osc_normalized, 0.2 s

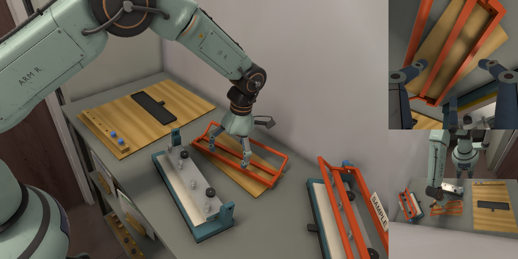R 570 -136 61, -2 0 -100, -97 -23 2, 107, tips 0 -62 146, 53 31 146, -53 31 147. Base. Camera 97 -504 614, 50 59 -63, 77 -63 3

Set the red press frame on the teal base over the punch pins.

[-0.004, -0.004, -0.053, -0.002, -0.002, -0.016, -0.52, 0.000, 0.000, 0.000, 0.000, 0.000, 0.000, 0.000, 0.000, 0.000, 0.000, 0.000, 0.000]
